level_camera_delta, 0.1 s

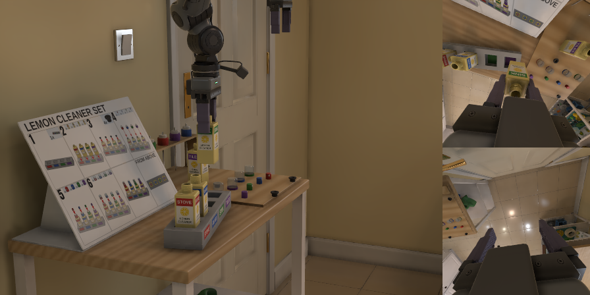R 203 96 2367, 0 100 0, 43 0 90, 94. L -39 296 1633, 0 100 0, 26 0 97, 44. Base. Camera 505, 0 21 98, 100 1 0

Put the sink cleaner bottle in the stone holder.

R500500500500500500500 L497514450500497500489 B500500500
